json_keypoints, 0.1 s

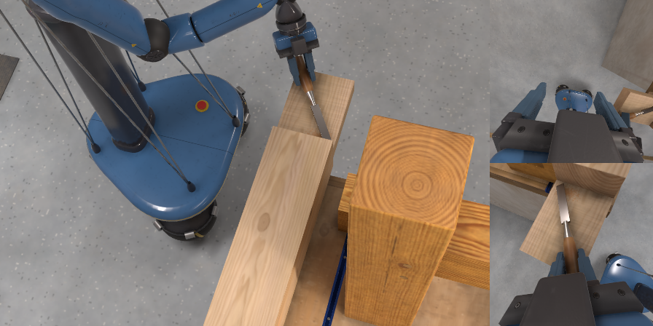R 547 -65 112, 31 -47 -83, -84 -55 0, 27. L 681 216 252, 6 -1 -100, 7 -100 1, 94. Camera 845 -907 1637, -22 35 -91, 95 30 -11
{"right": {"points": [510.0, -9.1, 211.7, 566.3, -52.7, 112.3, 527.1, -78.2, 112.3]}, "left": {"points": [674.2, 217.2, 371.8, 685.1, 159.0, 252.8, 677.3, 272.8, 251.2]}}

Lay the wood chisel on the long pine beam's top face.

{"right": {"points": [509.9, -4.8, 227.6, 561.1, -51.8, 128.3, 532.5, -70.4, 128.3]}, "left": {"points": [674.1, 217.1, 371.8, 685.0, 159.0, 252.9, 677.3, 272.7, 251.2]}}
